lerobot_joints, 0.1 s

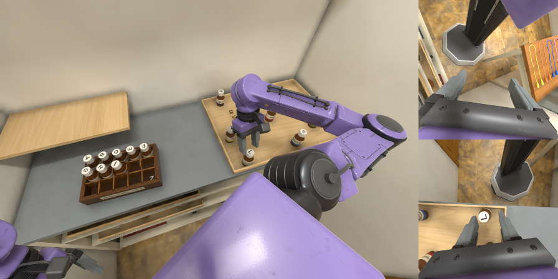R joints 117 114 64 140 -27 -144 101, 233 -374 136, -33 9 -94, 22 97 1, 46. L joints 167 0 10 139 22 -68 66, 239 200 166, -50 0 -86, -54 77 32, 94. Torso joints 736. Base. Head -44 55. Camera 101 -50 641, 41 -40 -82, -69 -72 0
{"right_j1.pos": 116.5, "right_j2.pos": 113.8, "right_j3.pos": 63.5, "right_j4.pos": 139.8, "right_j5.pos": -27.1, "right_j6.pos": -143.9, "right_j7.pos": 101.0, "right_grip.pos": 49, "left_j1.pos": 166.8, "left_j2.pos": 0.2, "left_j3.pos": 10.0, "left_j4.pos": 138.9, "left_j5.pos": 21.7, "left_j6.pos": -68.1, "left_j7.pos": 66.0, "left_grip.pos": 100, "t1.pos": 735.6, "forward.pos": 0.0, "left.pos": 0.0, "turn_left.pos": 0.0, "pan.pos": -44.0, "tilt.pos": 55.2}

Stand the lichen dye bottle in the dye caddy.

{"right_j1.pos": 115.9, "right_j2.pos": 117.0, "right_j3.pos": 62.4, "right_j4.pos": 139.5, "right_j5.pos": -29.5, "right_j6.pos": -145.2, "right_j7.pos": 99.3, "right_grip.pos": 49, "left_j1.pos": 166.7, "left_j2.pos": 0.1, "left_j3.pos": 10.0, "left_j4.pos": 138.8, "left_j5.pos": 21.6, "left_j6.pos": -68.1, "left_j7.pos": 66.0, "left_grip.pos": 100, "t1.pos": 735.7, "forward.pos": 0.0, "left.pos": 0.1, "turn_left.pos": 0.0, "pan.pos": -44.0, "tilt.pos": 55.2}
